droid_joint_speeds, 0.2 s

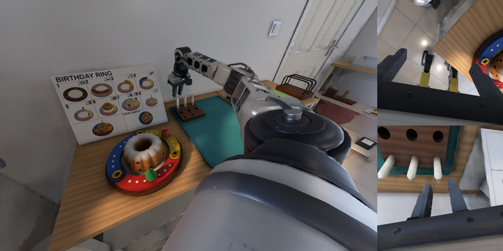R joints 75 66 -62 59 -103 82 1, 523 -563 124, 28 -5 -96, 18 98 0, 28. L joints 105 25 -86 86 -77 101 -118, 465 91 235, 0 0 -100, 0 -100 0, 110. Torso joints 358. Base. Head -54 40. Camera 89 -69 440, 45 -62 -64, -81 -58 0

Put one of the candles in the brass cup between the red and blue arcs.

[0.00, -0.01, 0.00, -0.05, 0.00, -0.01, -0.03, 0.75, 0.00, 0.00, 0.00, 0.00, 0.00, 0.00, 0.00, 0.00, 0.000, 0.000, 0.000, 0.00, 0.00, 0.00]
